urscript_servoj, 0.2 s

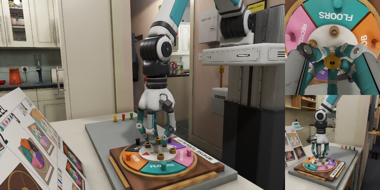R joints -20 51 97 1 32 87, 576 194 102, 0 1 -100, 38 -92 -1, 26, tips 0 -21 147, 20 -7 147, 12 17 147, -13 18 148, -20 -7 147. Torso joints 838. Base. Camera 827 670 319, -39 -90 -16, -92 40 -3
servoj([-0.3554, 0.8933, 1.6853, 0.0119, 0.5596, 1.5236])
rq_move(212)
set_thumb([0.000, -0.021, 0.147])
set_index([0.020, -0.007, 0.147])
set_middle([0.012, 0.017, 0.147])
set_ring([-0.013, 0.018, 0.148])
set_little([-0.020, -0.007, 0.147])
set_torso([0.838])
set_base([0.000, 0.000, 0.0000])

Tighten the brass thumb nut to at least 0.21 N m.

rq_move(239)
set_thumb([0.000, -0.013, 0.143])
set_index([0.009, -0.003, 0.141])
set_middle([0.006, 0.008, 0.141])
set_ring([-0.005, 0.007, 0.141])
set_little([-0.009, -0.004, 0.141])
set_base([0.000, 0.000, 0.0001])
